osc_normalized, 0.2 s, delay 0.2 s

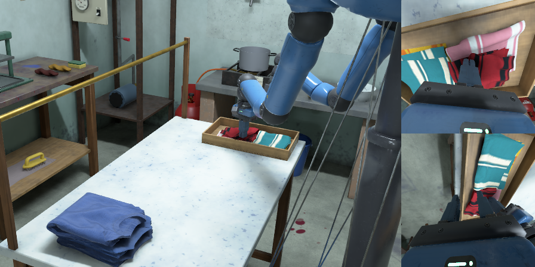R 516 -165 106, -5 29 -95, -69 68 24, 41. L 516 -20 37, 0 -2 -100, 99 12 0, 2. Base. Camera -674 1221 759, 70 -59 -39, -63 -77 5

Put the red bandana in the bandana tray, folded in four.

[0.000, 0.000, 0.000, 0.000, 0.000, 0.000, 0.13, -0.036, -0.017, 0.021, 0.000, 0.000, 0.076, 1.00, 0.000, 0.000, 0.000]
